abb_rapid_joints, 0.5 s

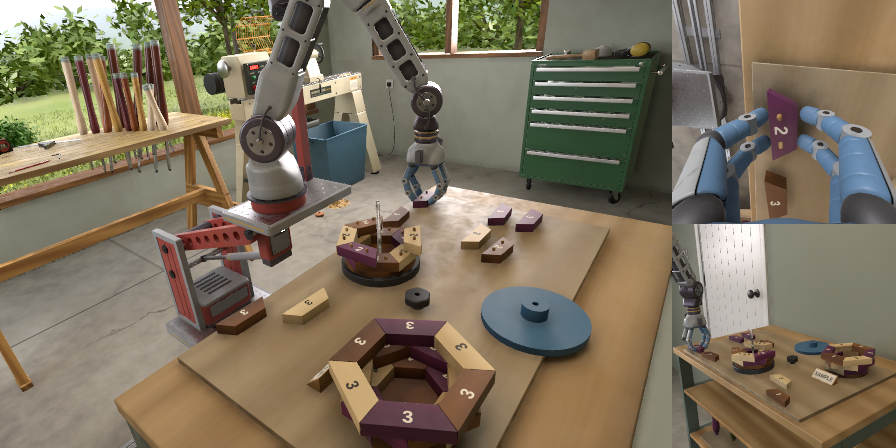R joints -28 22 128 0 30 22, 658 199 34, -1 0 -100, 99 10 -1, 34, tips 18 -24 146, 18 26 147, -18 24 147, -18 -24 146. Torso joints 382. Base. Camera 1175 -736 472, -61 67 -43, 76 64 -8
MoveAbsJ [-28.5,21.8,128.1,0.3,30.4,22.2], vmax, fine, tool0;
g_MoveTo 34.0;
Set_thumb [18.2,-24.0,146.3];
Set_index [18.4,26.0,146.8];
Set_middle [-18.4,23.6,146.5];
Set_ring [-18.4,-24.1,146.3];
Set_torso [382.0];
Set_base [0.0,0.0,0.0];

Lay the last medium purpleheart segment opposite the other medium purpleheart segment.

MoveAbsJ [-28.5,22.1,128.2,0.3,29.9,22.2], vmax, fine, tool0;
g_MoveTo 12.1;
Set_thumb [18.2,-11.0,142.5];
Set_index [18.4,5.9,140.6];
Set_middle [-18.4,4.8,140.4];
Set_ring [-18.4,-6.0,140.1];
Set_base [0.0,0.2,0.0];
